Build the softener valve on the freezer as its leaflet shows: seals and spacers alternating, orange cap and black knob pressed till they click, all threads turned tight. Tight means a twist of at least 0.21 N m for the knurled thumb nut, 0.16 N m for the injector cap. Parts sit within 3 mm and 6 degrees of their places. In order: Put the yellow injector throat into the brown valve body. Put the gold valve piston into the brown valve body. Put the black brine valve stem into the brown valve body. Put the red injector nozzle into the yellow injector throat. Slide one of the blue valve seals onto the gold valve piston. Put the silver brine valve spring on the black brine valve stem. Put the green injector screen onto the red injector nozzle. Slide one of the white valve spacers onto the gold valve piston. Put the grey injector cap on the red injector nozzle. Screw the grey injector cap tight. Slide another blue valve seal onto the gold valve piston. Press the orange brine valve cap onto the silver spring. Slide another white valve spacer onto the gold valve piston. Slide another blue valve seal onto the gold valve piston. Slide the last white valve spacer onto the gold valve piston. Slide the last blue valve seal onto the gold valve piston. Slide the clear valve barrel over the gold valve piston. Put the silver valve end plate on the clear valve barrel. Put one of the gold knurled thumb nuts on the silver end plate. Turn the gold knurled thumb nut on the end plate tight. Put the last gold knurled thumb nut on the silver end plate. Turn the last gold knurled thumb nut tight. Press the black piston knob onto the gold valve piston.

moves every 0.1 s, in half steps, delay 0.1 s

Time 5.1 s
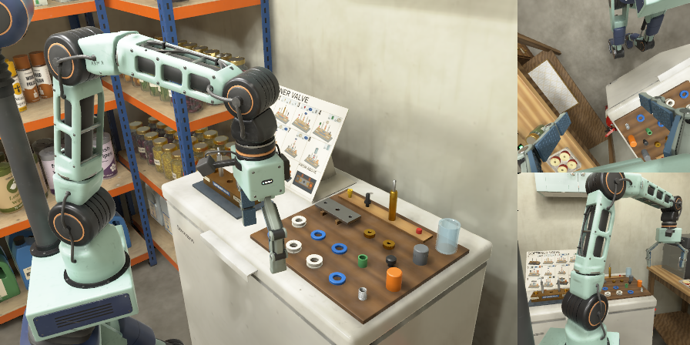C528 R491628425500600500469500595138e415551468

hold
R500494500
R500482500e500482500
R500464500e500464500
R500452500e500456500
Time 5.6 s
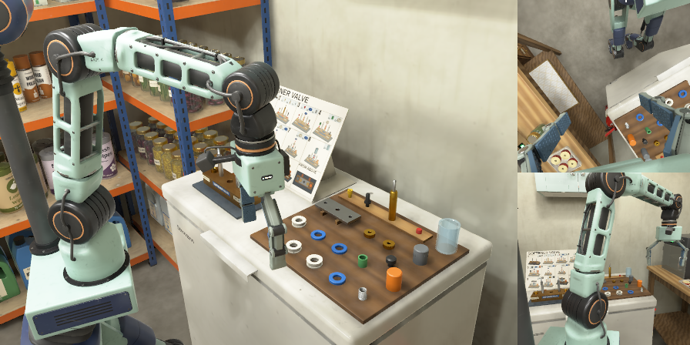C528 R491625425500600500469500595138e415549468

R500450500e500458500
R500454500e500460500
R500462500e500460500
R500466500e500458500
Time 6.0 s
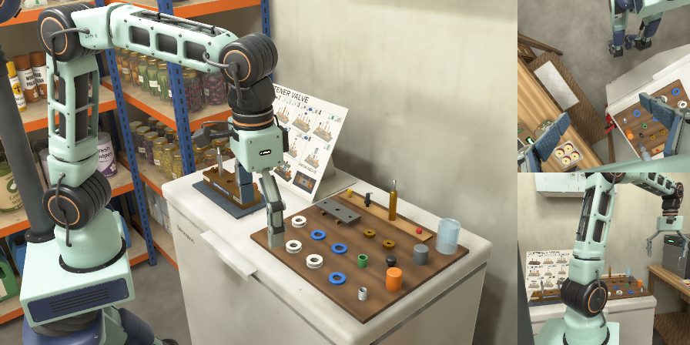C528 R491615425500600500469500595138e415540468

R500478500e503464499
hold
R500500500
hold
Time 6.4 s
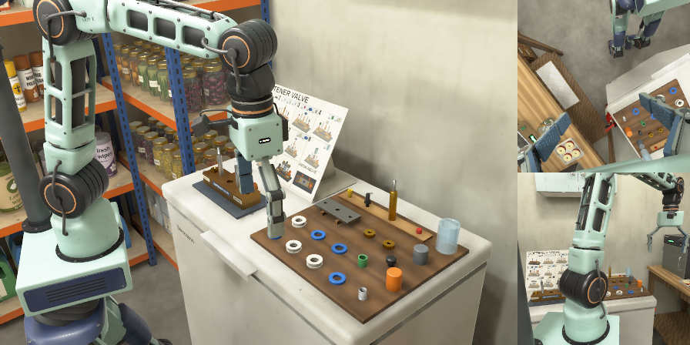C528 R491611425500600500469500595138e415533468

hold
hold
hold
B502497502
B504492506
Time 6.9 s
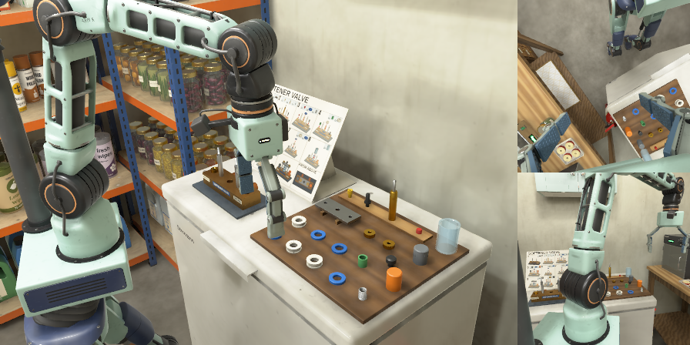C528 R491611425500600500469500595138e415533468

B506487509
B507482512
B509478515
B512475517
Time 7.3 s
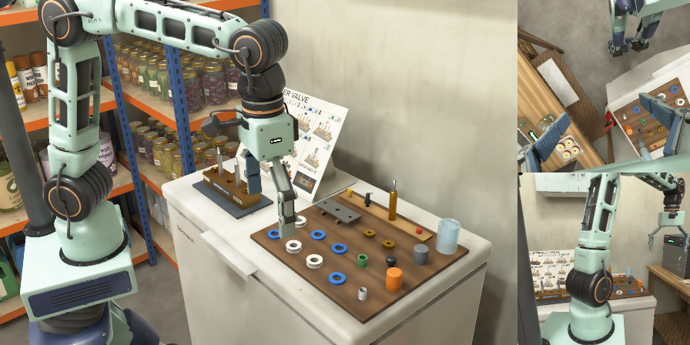C528 R496611424500600500466500594138e419533465

B513472519
B514469521
B515467523
B517466524
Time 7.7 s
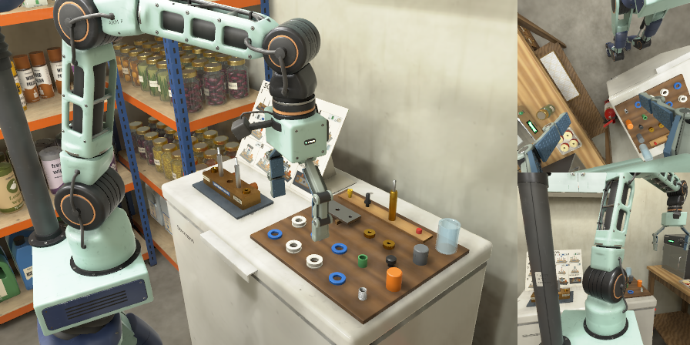C528 R508611420500600500461500592138e429533457

B517464525
B517463525
B517464525
B517465524
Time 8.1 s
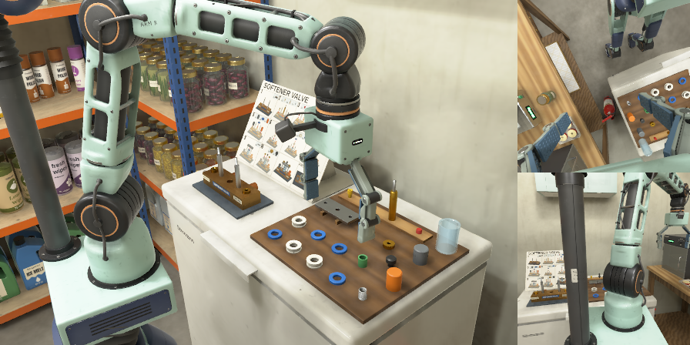C528 R524611417500600500454500589138e442533448

B516466523
B515467522
B513471520
B512474519
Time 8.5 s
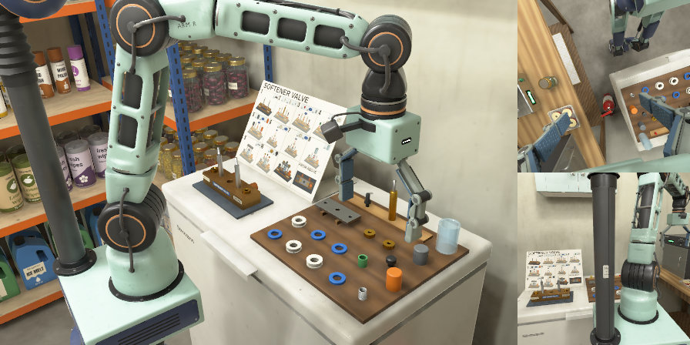C528 R540611415500600500448500585138e456533440

B511477517
B509481513
B507485510
B505489507
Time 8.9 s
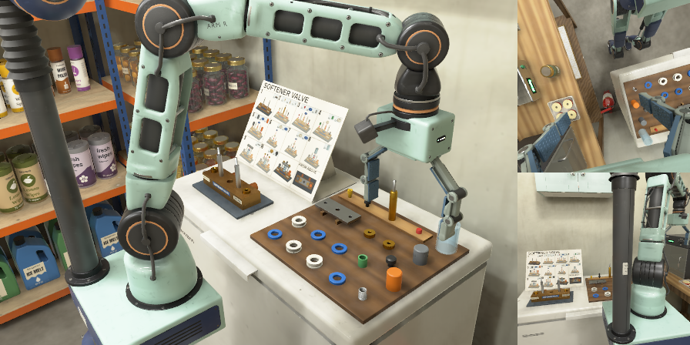C528 R551611415500600500443500582138e465533436

B503494504
hold
hold
hold
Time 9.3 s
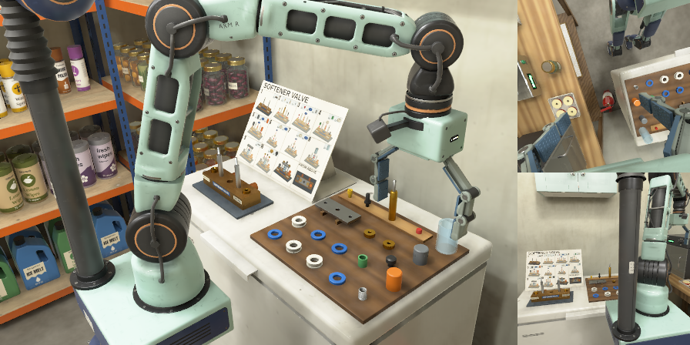C528 R554611415500600500442500582138e468533434

hold
R501506520500500500460
R500514542500496500460
R499522568500486500460
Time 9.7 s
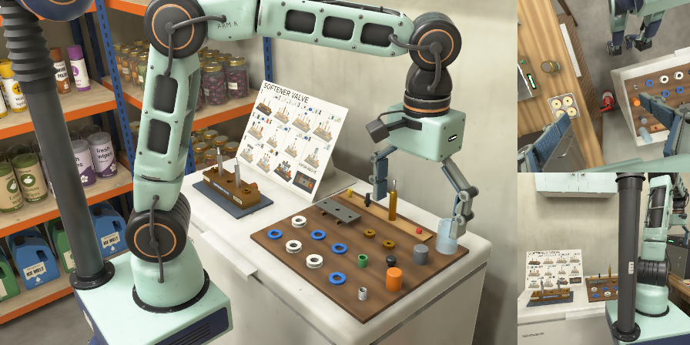C528 R554612417500600500442500582138e468533435

R500528586500476500460
R499530598500472500460
R499532602500470500460
R499534605500468500460
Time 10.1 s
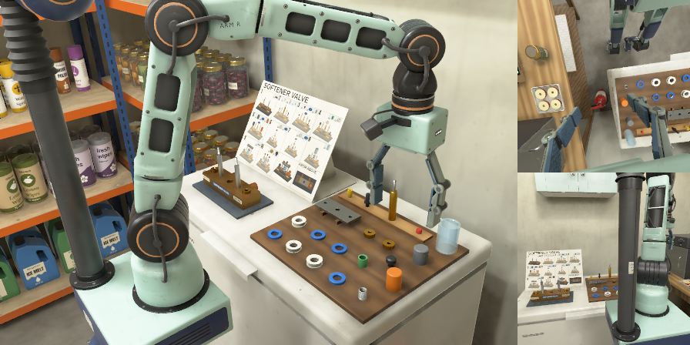C528 R554617434500600500430500572093e467533437

R500534603500468500460
R500534603503468500471
R497534604503468500500
R499532602502470501500
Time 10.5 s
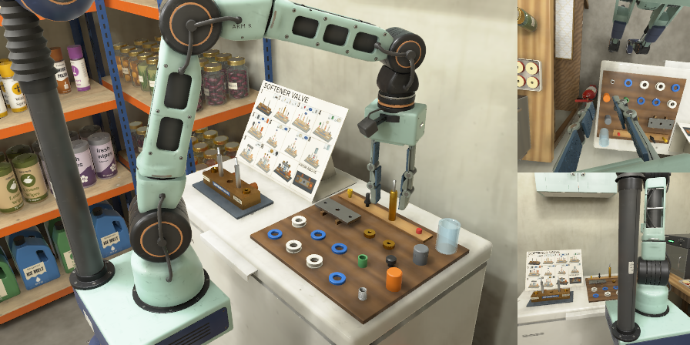C528 R554625457500600499415500553036e470534442

R500532600500470500500
R500534603501468498500
R497534604503468500500
R500532600503470500500
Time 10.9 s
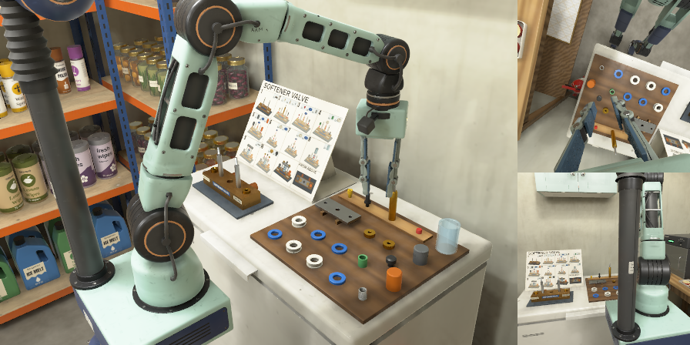C528 R554632480500600499405500531035e476537448

R501534602501470498500
R499534605500468500500
R499534602500468500500
R500534600503470500500
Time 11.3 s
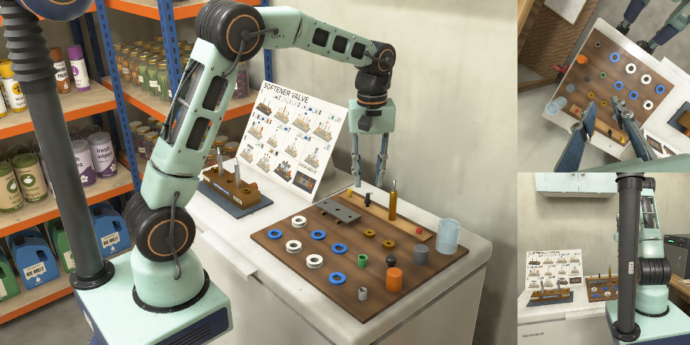C528 R554640503500600499400500507035e485542457

R499534602503470500500
R499534602501468498500
R500536600501468498500
R500540600503468500500
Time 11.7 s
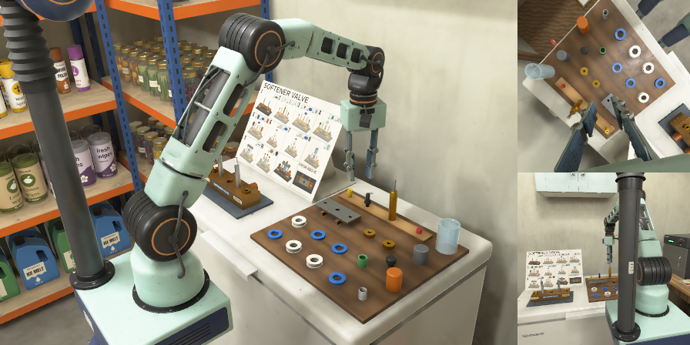C528 R554647525500600499401499483035e493551469

R501544599503470500500
R499546598501470498500
R499550595501468498500
R500558583503470500500
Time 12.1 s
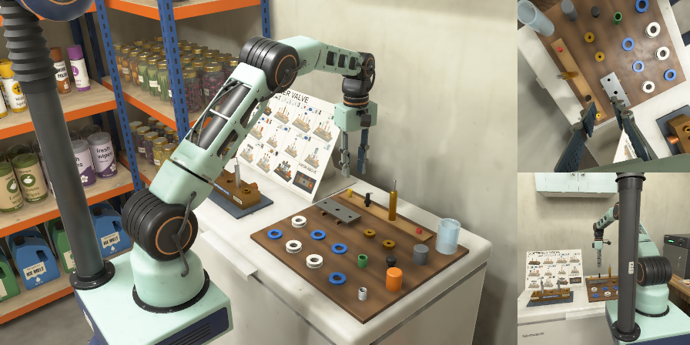C528 R554656547499600499408499460035e499566483

R500562569503474500500
R502554546501482498500
R501542523501492498500
R503522507
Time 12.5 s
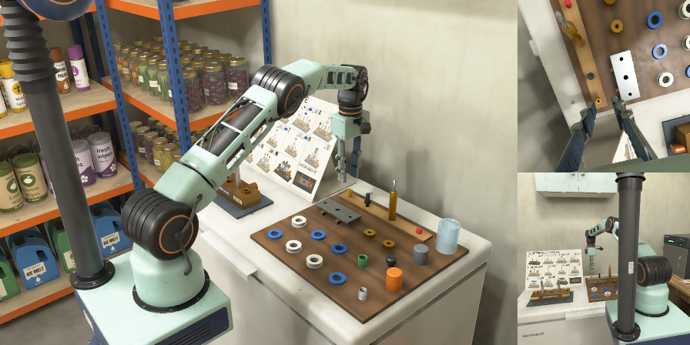C528 R554669563499600499418499443035e503583494

hold
hold
hold
hold
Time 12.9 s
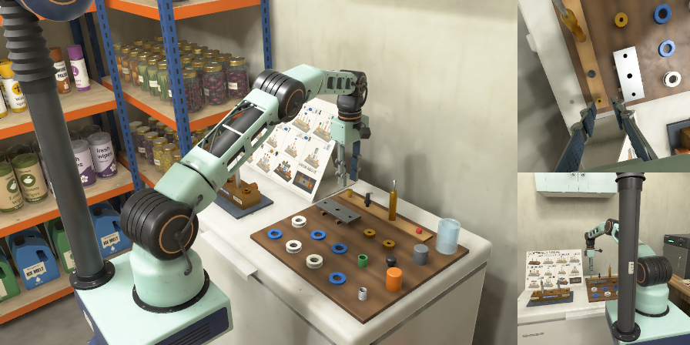C528 R554672563500600499418500443035e503584495

hold
hold
R503510502
R507524507
R510536510
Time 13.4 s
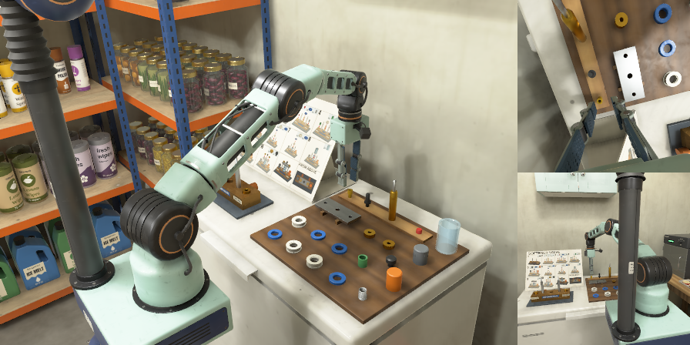C528 R554673564500600500418500443035e503585495

R510540510
R505534506
R502526501
R500514500
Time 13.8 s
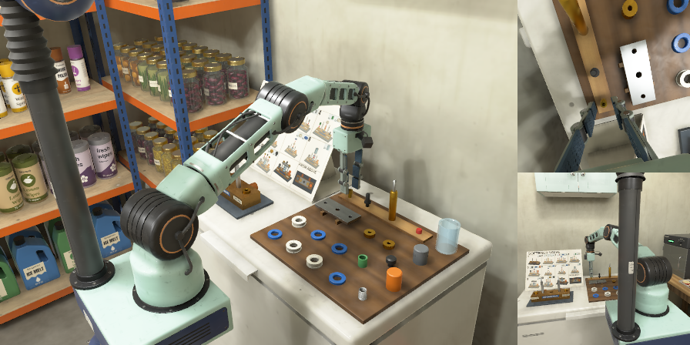C528 R556681565500600499418499443035e504592498

hold
hold
hold
R500500500500500500465
hold
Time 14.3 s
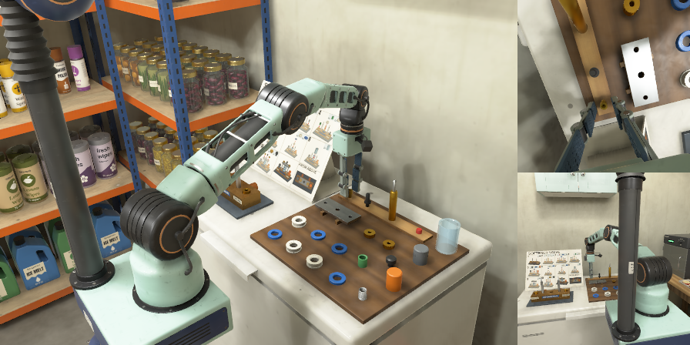C528 R556682566500600500418500443035e505593498

hold
hold
hold
hold
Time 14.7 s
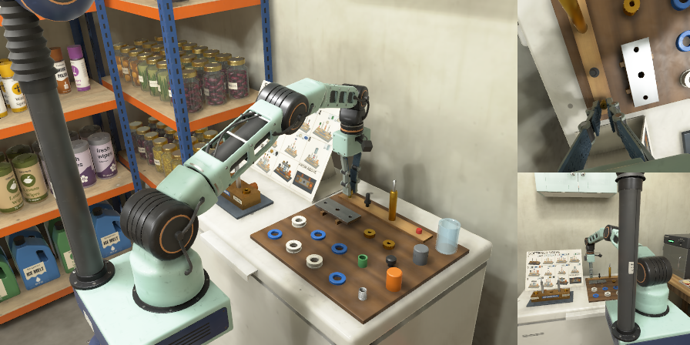C528 R556682566500600500418500443014e505593498

hold
hold
R500490500
R500472500
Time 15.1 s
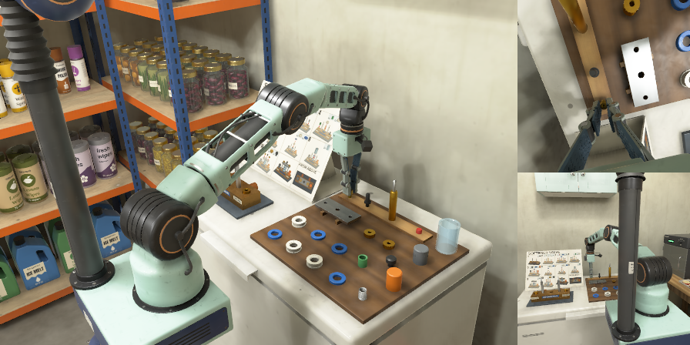C528 R556682566500600500418500443014e505593498

R500448500
R502426501
R498408499
R491396496
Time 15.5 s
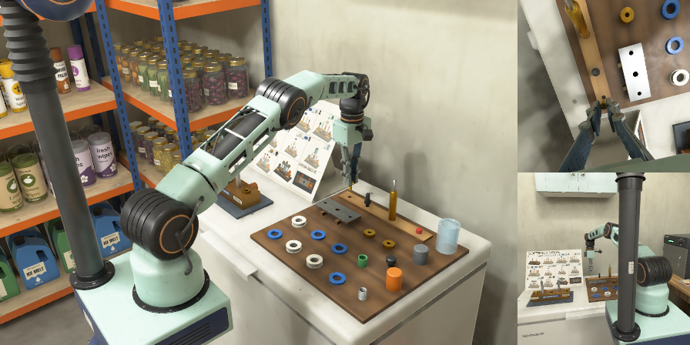C528 R556672566500600500418500443014e504589497

R472402487
R443420474
R418446464
R405468457
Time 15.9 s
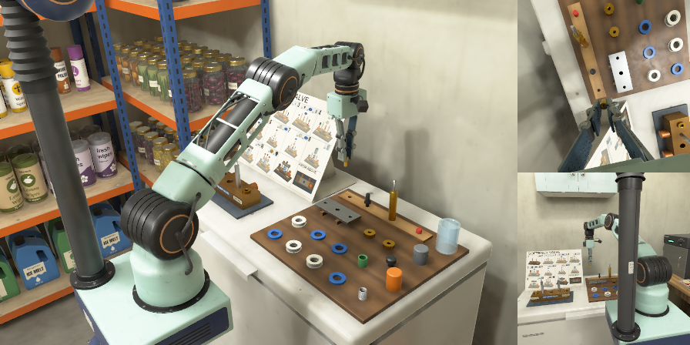C528 R550652563500600500418500443014e498574492

R400486461
R396492470
R393492488
R392490507
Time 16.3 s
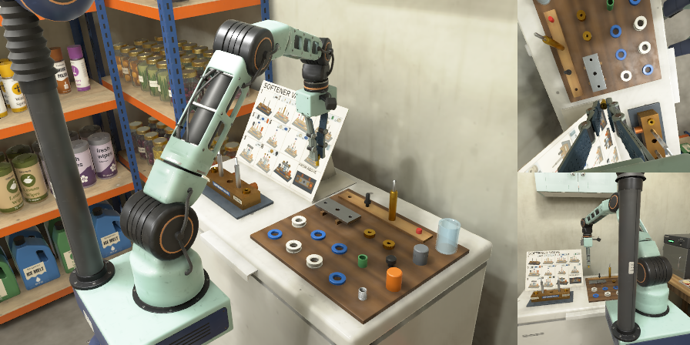C528 R528647555501600500418501443014e486554481

R393488527499498502500
R399486541
R406486553
R409486563
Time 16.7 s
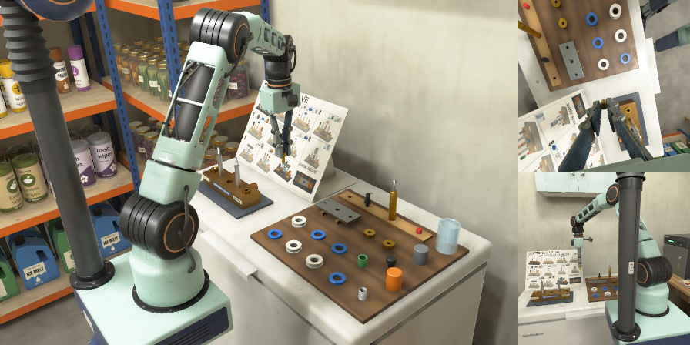C528 R504644559500600500418500442014e476549481

R414486566
R417484571
R421484574
R421486576
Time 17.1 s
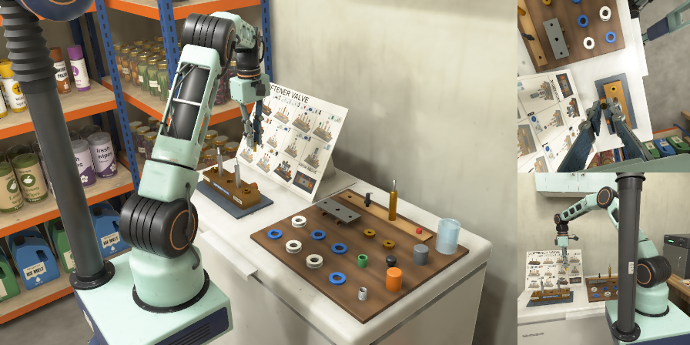C528 R485641574500600499418500442014e470553490

R420486578
R421486576
R424494576
R428510574
